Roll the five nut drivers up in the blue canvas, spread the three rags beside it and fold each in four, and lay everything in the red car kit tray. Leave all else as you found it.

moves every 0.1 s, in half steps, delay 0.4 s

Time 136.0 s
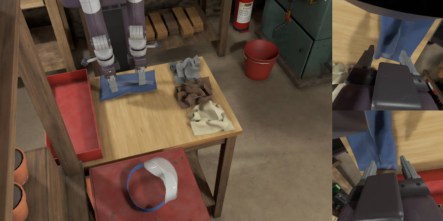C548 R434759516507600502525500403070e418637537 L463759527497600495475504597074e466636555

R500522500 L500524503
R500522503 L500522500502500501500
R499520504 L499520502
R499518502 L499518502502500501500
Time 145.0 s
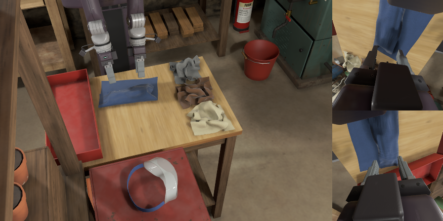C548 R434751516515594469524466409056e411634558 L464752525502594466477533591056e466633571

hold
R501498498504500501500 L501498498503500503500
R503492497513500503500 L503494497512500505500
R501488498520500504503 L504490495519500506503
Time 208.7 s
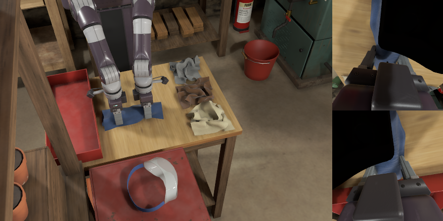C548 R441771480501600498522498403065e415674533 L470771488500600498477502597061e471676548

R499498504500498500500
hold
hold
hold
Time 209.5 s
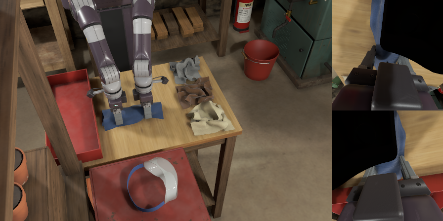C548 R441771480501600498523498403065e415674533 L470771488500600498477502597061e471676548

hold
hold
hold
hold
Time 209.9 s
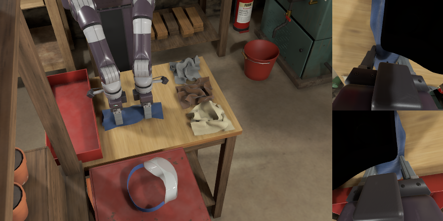C548 R441771480501600498523498403065e415674533 L470771488500600498477502597061e471676548

L499498504500498500497
hold
hold
hold
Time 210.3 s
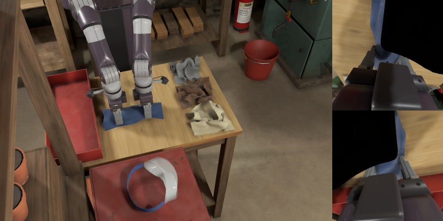C548 R441771480501600498523498403065e415674533 L470771488500600498477502597061e471676548

hold
R500498503500500500497
hold
hold
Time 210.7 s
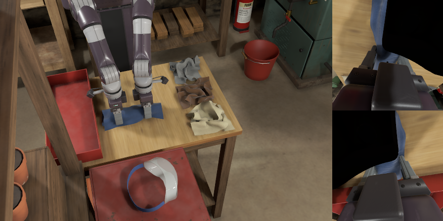C548 R441771480501600498523498403064e415674533 L470771488500600498476502597059e471676548

hold
hold
hold
hold
hold
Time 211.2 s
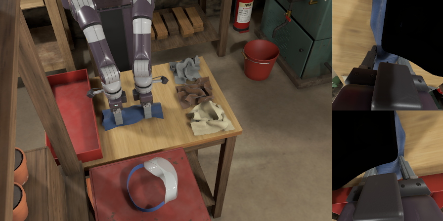C548 R441771480501600498523498403063e416674533 L470771489500600498476502597059e471676548

hold
B501500500
B503500500
B505500500
B506500500
B507500500
B508500500
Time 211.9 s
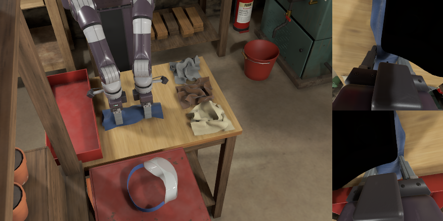C548 R441771480501600498523498403063e416674533 L470771488500600498476502597059e471676548

B509500500
B510500500
B510500500
B510500499
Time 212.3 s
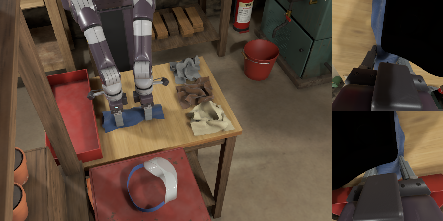C548 R441771478501600498523498403063e416674531 L471771486500600498476502597059e472676546

B510500499
R498502506500500500497 L499500504500502500497 B510500500
L500498503498500499509 B510500500
L500498503 B509500500
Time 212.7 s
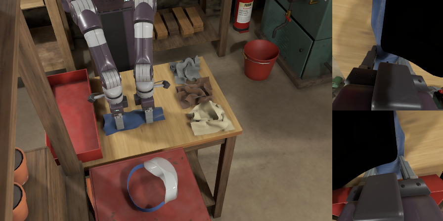C548 R442771473501600498523498403063e417674527 L472771481500600498476502597060e473676542

R499498502500500500497 L499498502500500500500 B498500500
hold
hold
L499496507
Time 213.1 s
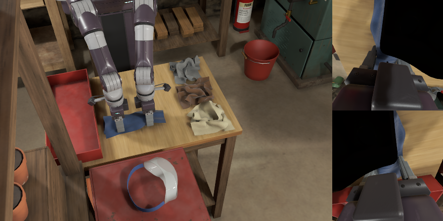C548 R443771469501600498523498403060e418674523 L473771478501600498476502597058e473676537

hold
hold
hold
hold
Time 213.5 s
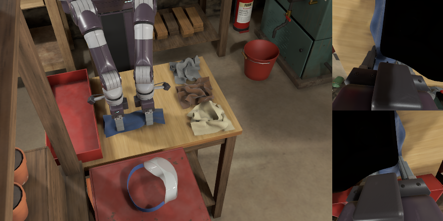C548 R443770471501600497523497403058e418673523 L472771479501600498476502597058e473676538

hold
hold
R499498502500500500500
hold
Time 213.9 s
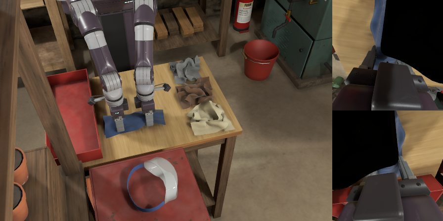C548 R443771470501600497523497403058e418674523 L473771478500600498476502597059e473676538

hold
hold
hold
hold
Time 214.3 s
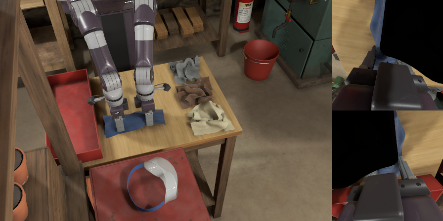C548 R443770470501600497523497403058e418673523 L473771478500600498476502597058e473676538

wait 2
R501498498 L501498498
R502498494497500500500 L502496494497500500500
R503498490496500499500 L503496490496500499500
R504498485496500499500 L503496487494500498500
R504498483496500499500 L504496485494500498500
R504498483494500498500 L504494485493500499500
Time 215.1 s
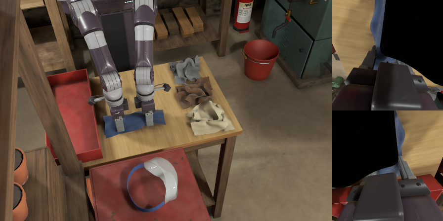C548 R443770469501600497523497403058e418674523 L473771478500600498476502597058e473677538

R504498483494500498500 L504494483493500499500
R504498483494500498500 L504494483494500498500
R502498488
hold
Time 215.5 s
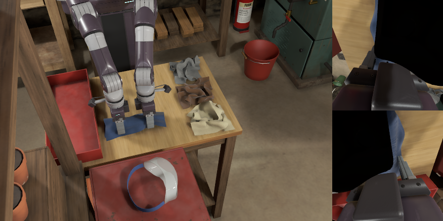C548 R444770466501600494523494403058e418677523 L474771474502600494476506597058e473680538

hold
hold
hold
hold
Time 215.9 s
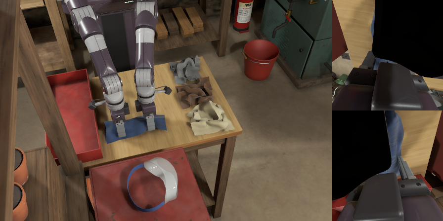C548 R445770462503600491523491403058e417681524 L474770471503600491477509597058e474686540

hold
hold
hold
R499498504500500500506 L500496506500500500506
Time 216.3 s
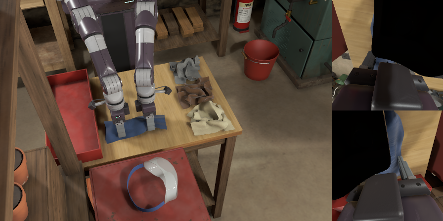C548 R445770462503600491523490403057e417681524 L474771471503600491477509597058e474686540

hold
hold
hold
hold
hold
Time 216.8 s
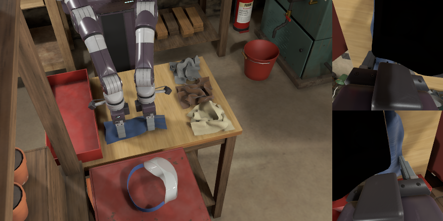C548 R445770462503600491523491403064e417681524 L474770471503600491477509597064e474686540

hold
hold
hold
hold
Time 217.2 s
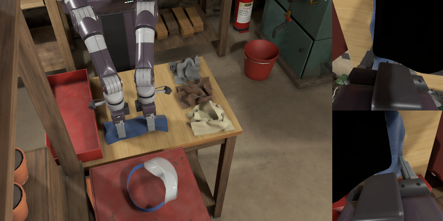C548 R445770462503600491523491403064e417681524 L475770471503600491477509597064e474686540

hold
hold
hold
hold
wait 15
